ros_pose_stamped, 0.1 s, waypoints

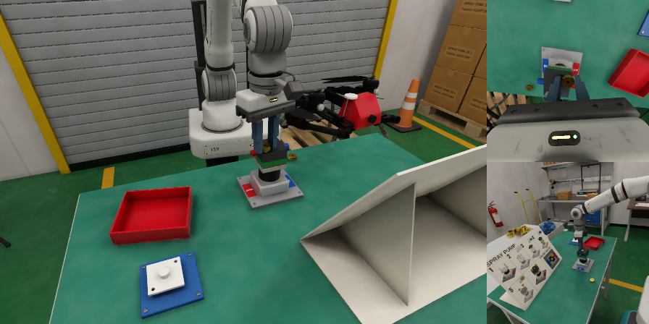R 560 50 142, 1 0 -100, 37 -93 1, 25. Camera 1066 -76 445, -82 13 -55, 17 99 -3
pose: {position: {x: 0.5595, y: 0.0498, z: 0.1424}, orientation: {x: 0.982, y: 0.191, z: 0.002, w: 0.003}}
gripper: {position: 0.0251}

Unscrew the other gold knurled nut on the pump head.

pose: {position: {x: 0.5595, y: 0.0501, z: 0.1422}, orientation: {x: 0.986, y: 0.165, z: 0.002, w: 0.003}}
gripper: {position: 0.0163}
